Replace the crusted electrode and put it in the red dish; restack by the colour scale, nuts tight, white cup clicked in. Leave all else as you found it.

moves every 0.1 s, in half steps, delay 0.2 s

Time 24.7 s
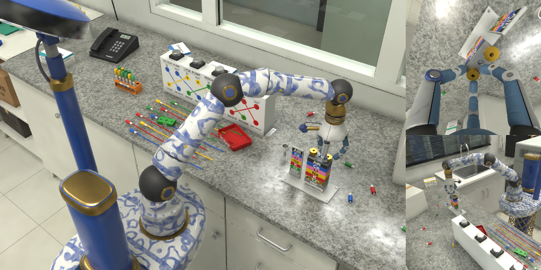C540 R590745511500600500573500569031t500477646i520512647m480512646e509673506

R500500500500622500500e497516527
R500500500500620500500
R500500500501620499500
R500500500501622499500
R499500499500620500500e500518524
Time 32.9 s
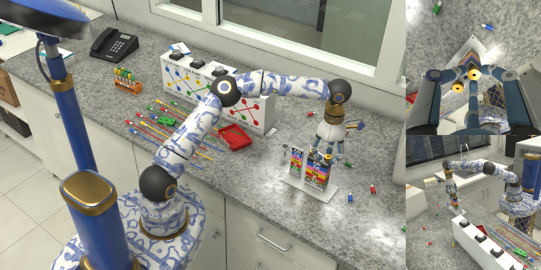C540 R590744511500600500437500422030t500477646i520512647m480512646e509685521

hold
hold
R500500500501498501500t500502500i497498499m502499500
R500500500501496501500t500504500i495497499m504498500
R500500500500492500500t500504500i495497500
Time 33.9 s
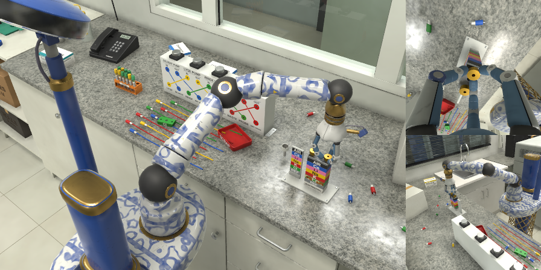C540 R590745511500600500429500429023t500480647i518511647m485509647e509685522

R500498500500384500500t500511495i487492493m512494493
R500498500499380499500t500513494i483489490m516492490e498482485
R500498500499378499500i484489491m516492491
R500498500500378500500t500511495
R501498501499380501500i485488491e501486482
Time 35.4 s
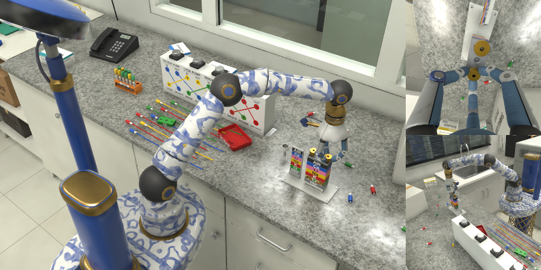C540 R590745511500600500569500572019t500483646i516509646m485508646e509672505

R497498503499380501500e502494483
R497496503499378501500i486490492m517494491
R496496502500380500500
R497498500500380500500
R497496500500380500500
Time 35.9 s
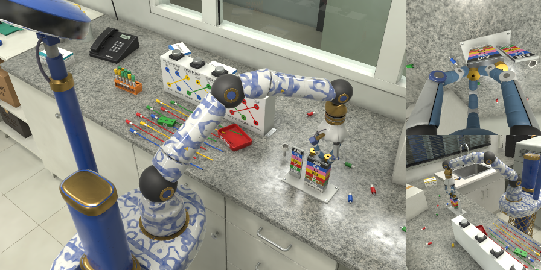C540 R590745511500600500465500594019t500482646i516509646m486508646e510670500

R497496500500378500500
R499498499500386500500e502496486
R499496499500430500500t500513494i485492491m515493491
R499496499500474500500
Rt500511495i487493493m513494493
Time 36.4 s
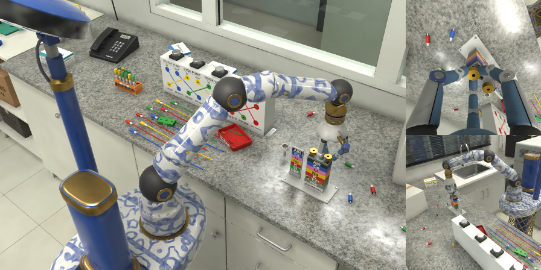C540 R590745511500600500401500517019t500482646i517509646m486508646e511669495

Rt500508496i489494495m510496495
Rt500507497i491495496m509496496
R499498499500504500500t500502499i497498499m503499499
R499498499500510500500t500499500i501500500m500500499
R499498499500516500500t500499500m499500500
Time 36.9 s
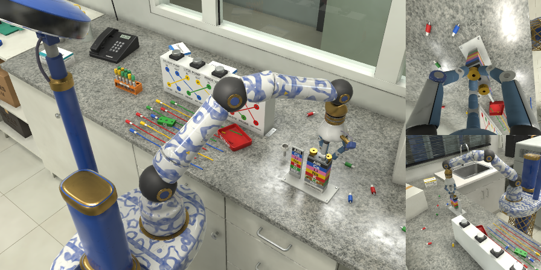C540 R590745511500600501401500513020t500482646i517510646m485508646e511669495

R499498499500526500500t500499500i501501500m499501500
R500498500500562500500t500498500i502502500m499501500
R500500500500600500500t500497499m498501499
R499500501500618500500
R499500501501620501500t500499500
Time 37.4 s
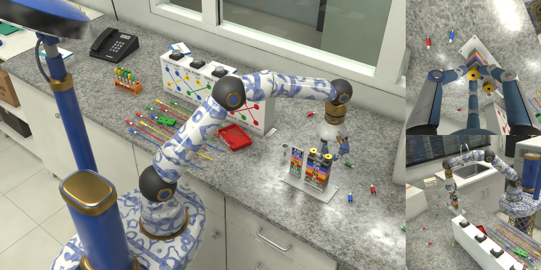C540 R590744511500600500417500556026t500479646i519511647m483510646e511669497

R500500500501622501500m498501501
R500500500500620500500t500499501m498502501e495510526
R500500500500620500500i501500500
R500500500500620500500
R501500499500622500500
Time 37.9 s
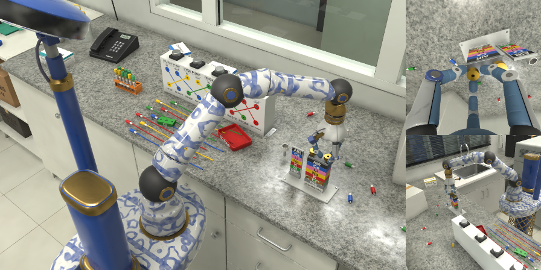C540 R590744511500600500513500599030t500477647i520512647m480511646e509671503

R500500500501622499500e497510527
R499500499501620499500
R499500499501620501500
R500500500501620501500
R500500500500622500500
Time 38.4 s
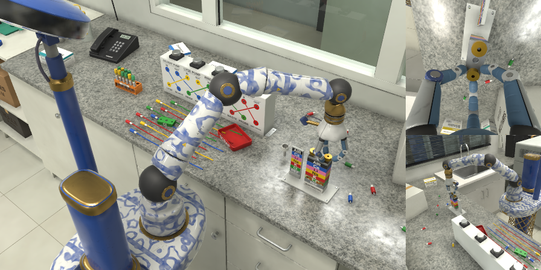C540 R590744511500600500595500531030t500477647i520512647m480512647e509674509

R500500500500622500500e498518526
R500500500501620499500
R500500500501620499500
R500500500500620500500
R500500500500620500500e502522521
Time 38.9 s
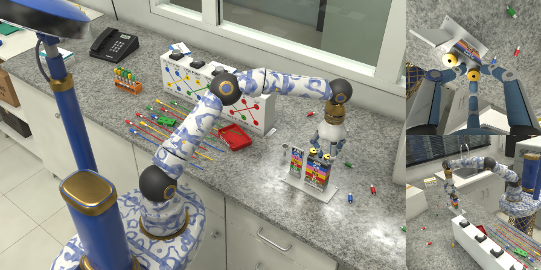C540 R590744511500600500569500428030t500477647i520512647m480512647e509678515

R500500500500622500500
R497500500501622499500
R500500500501620499500e501520520
R500500500500620500500
R500500500501614501500
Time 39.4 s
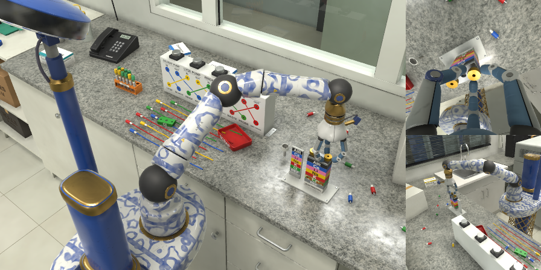C540 R590744511500600500466500406030t500477647i520512647m480512647e509683520

R500500500500572500500
R500500500500526500500
hold
hold
R499498499500496500500t500503500i497499500m502499500
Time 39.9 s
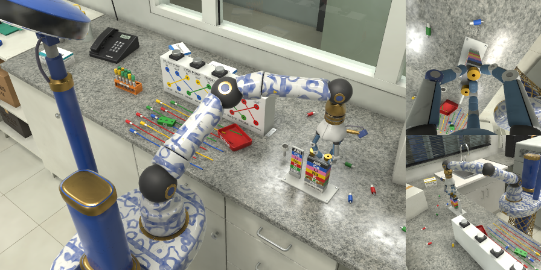C540 R590744511500600500422500437030t500477647i520512647m480512647e510686521

Rt500505500i495497500m504498500
R500500500500494500500t500505500m504497500
R500500500500490500500t500505500i495497500m504497500
R500500500500484500500t500500499i500500499m504497500
R500500500500472500500t500499499i500500499m504498500
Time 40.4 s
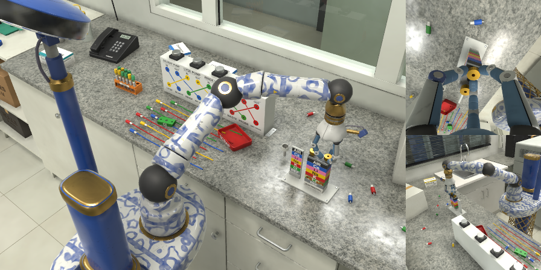C540 R590744511500600500425500433022t500481647i517510647m484509647e510685521

R500500500500438500500t500504499i495496498m503499499e496492496
R500498500500402500500t500510497i489493495m509496495
R500498500500384500500t500512496i485490493m513493493
R500500500500380500500t500512495i484489492m514493492e498482485
R500498500500378500500t500513494i483488490m516492490
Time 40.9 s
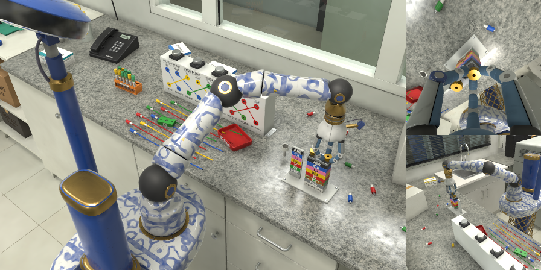C540 R590744511500600500482500402019t500483647i516511647m485508647e509682519

R500498500500378500500i483487490m517492490
R500498500500380500500
R501498501500380500500e499486483
R501498501500380500500
R501498501500378500500m517493491
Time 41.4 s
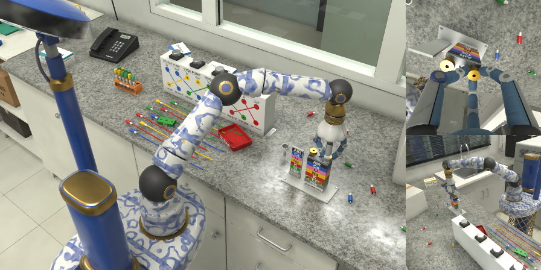C540 R590744511500600500580500440019t500483646i515511647m485507646e509677514

R499498501500380500500
R499498501500380500500
R500498503500380500500e501490482
R500498503500380500500
R499498501499378499500
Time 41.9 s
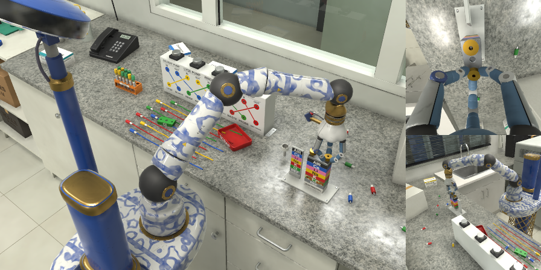C540 R590744511500600500589500546019t500483646i514511647m485507647e509673508

R499498501499378499500
R499498501499380501500m518494490
R499498501499380501500e503496481
R499498501500380500500
R496498502500378500500
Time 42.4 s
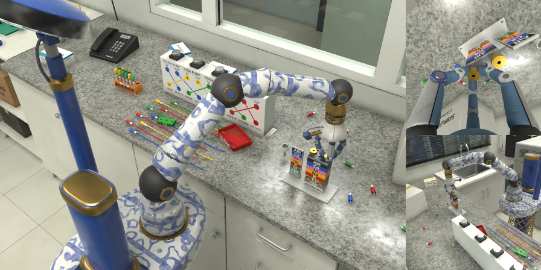C540 R590744511500600500498500600018t500483647i515510647m485508646e510671502

R497498500500380500500
R497498500500380500500
R497498500499380499500t499514493m517494491
R497498500499388499500e502494486
R497498500500430500500
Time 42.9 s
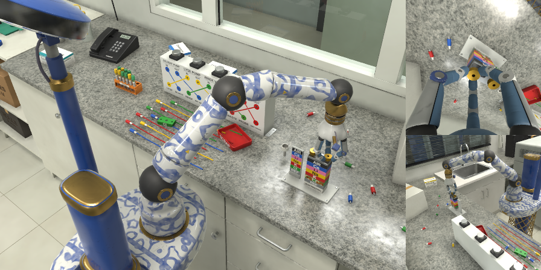C540 R590744511500600500409500542018t500483647i515510647m485508646e511669496

R499498499500474500500
hold
Rt499512494i486490492m515495493
Rt499508496i491493495m509498496
R499498499500504500500t500503499i497498499m503499499
R499498499500508500500t500499500i501500500m499500500
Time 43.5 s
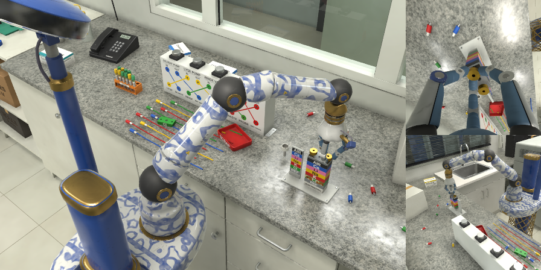C540 R590744511501600500401500512019t500483647i515510647m485508646e511669495

R499498499500516500500t500499500i501500500m499500500
R500498500500528500500t500499500i501501500m499501500
R500500500501564501500t500498499i502501499m499501499
R500500500501598501500t500496499i503502499m497502499
R500500500500616500500m497502500
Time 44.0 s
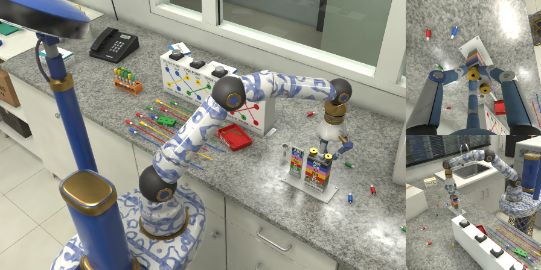C540 R590744511500600500404500529023t500480647i517511647m483509647e511669496

R499500501500620500500t500498500i502501500m497502500
R499500501501622501500e496508529
R500500500501620501500
R500500500500620500500
R500500500500622500500
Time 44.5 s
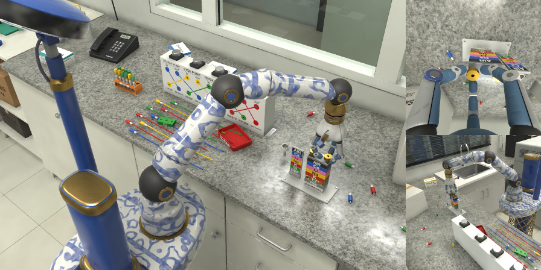C540 R590744511500600500480500598031t500476646i520512646m480511646e510671502

R500500500500622500500
R500500500500620500500
R500500500501620499500e497514524
R500500500501620499500
R500500500501620501500
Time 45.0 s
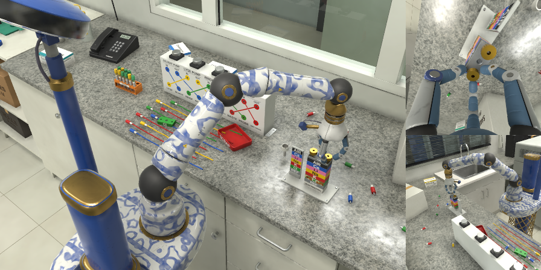C540 R590744511500600500580500561031t500476646i520512646m479511646e509673508

R499500499501620501500
R501500499500620500500e500516524
R499500499500620500500
R500500500501620499500
R500500500501622499500
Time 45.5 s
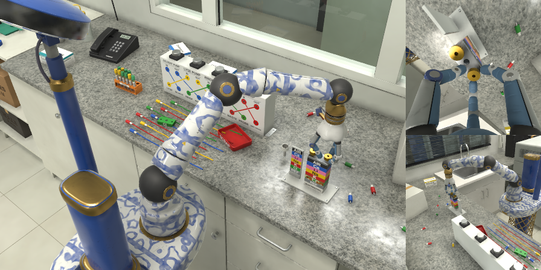C540 R590744511500600500589500455031t500476646i520512646m479511646e509677513

R500498500500622500500e500522524
R499500501500620500500
R499500501500620500500
R500500500500620500500
R500500500500620500500e502522518
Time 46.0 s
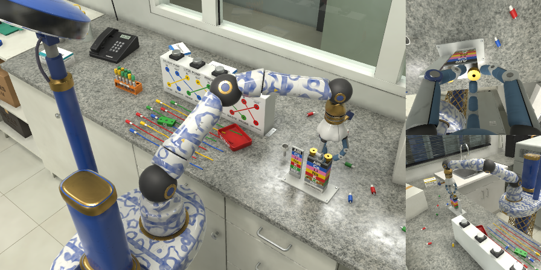C540 R590744511500600500499500400031t500476646i520512646m479511646e509682519

R500500500501612499500
R500500500501572499500
R500500500500528500500
hold
hold
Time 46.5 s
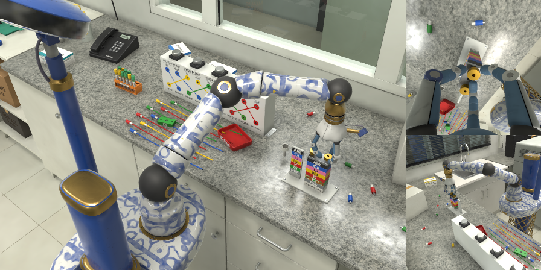C540 R590744511500600500423500437031t500476646i520512646m479511646e509685522

R499500499500496500500t500502500i499498500m502499500
R500500497500494500500t500504500i497497500m504498500
R500500500500492500500t500504500
R500498500500490500500t500504500i496498500m504498500
R500498500500486500500t500504500i496498500m504498500
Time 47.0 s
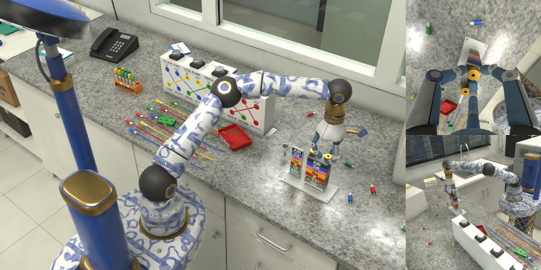C540 R590744511500600500424500435026t500479646i518510646m482510646e509685522

R500500500500474500500t500499500i500501500m504498500
R500500500500438500500i501500500m504498500
R500498500500400500500t500505498i494495497m505497497e498488490
R500498500500384500500t500511496i487492494m511495494
R500500500500380500500t500514494i482489490m516492490
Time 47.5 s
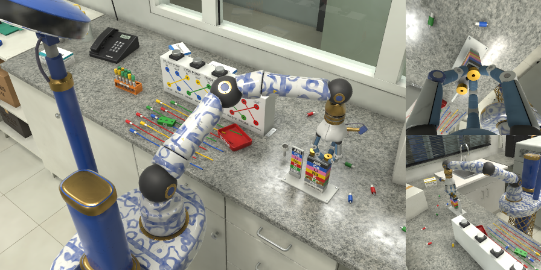C540 R590744511500600500452500412023t500480647i518511647m485508647e509683520

R500498500500378500500i483488490
R501498501500380500500m516493491
R501498501500380500500m517494491e501486484
R501498501500378500500
R501498501499378499500i485487491
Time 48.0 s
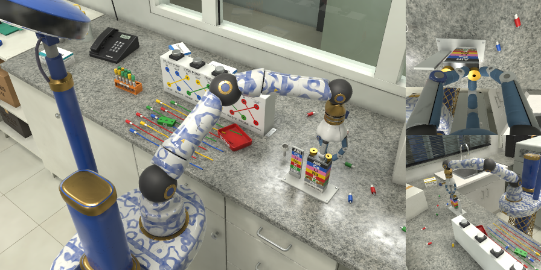C540 R590744511500600500556500417019t500483646i515512646m485506646e509678515

R500498503500380500500
R500498503499380501500
R500498503499380501500e502490480
R499496504500380500500i485486491m518495491
R499498504500378500500
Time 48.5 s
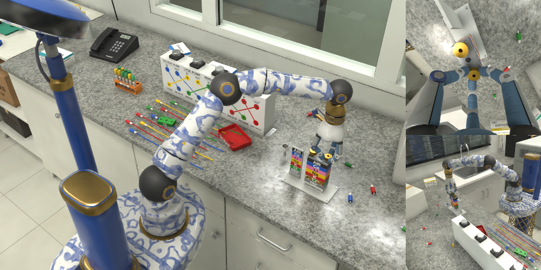C540 R590744511500600500599500515019t500483646i515512646m485506646e509674509

R497498503500380500500
R497496503500380500500e501490482
R497498503500380500500
R497498503499380501500
R496496502499378501500m518496491
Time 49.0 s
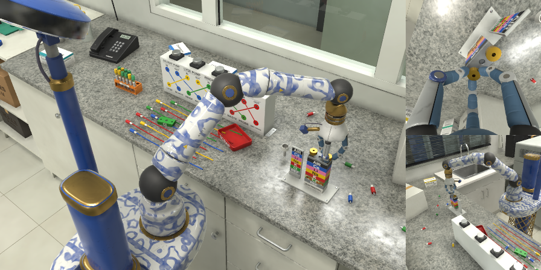C540 R590744511500600500531500595019t500483646i515511647m485506646e510671503

R496496502500378500500
R497494500500380500500
R497494500499380499500e499494483
R497496500499380499500m516496492
R497498500500388500500i482488489m514495493
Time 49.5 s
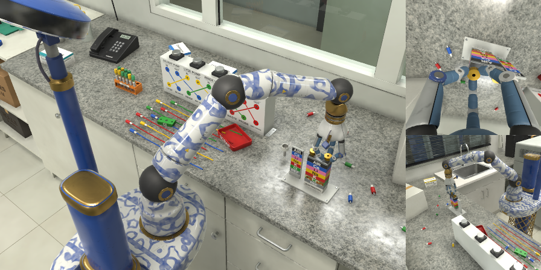C540 R590744511500600500428500570018t500483646i517510647m487507645e510669497

R500498497500430500500
R501498499500474500500
R500498500500496500500t500510495i483491490m510496495
Rt500508496i485493492m508497496
R500498500m508497497
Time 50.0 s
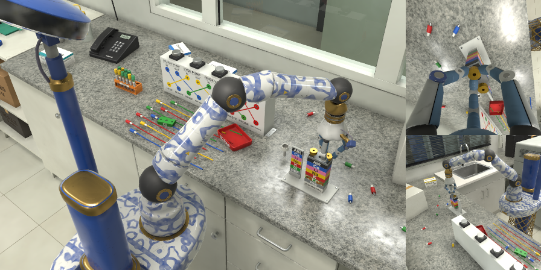C540 R590743511500600500401500512019t500483646i518509647m488508645e511669495

R500490500t500508497i485491492
R500480500500502500500m509496496
R499474499500512500500
R496474496500524500500
R485476489500538500500
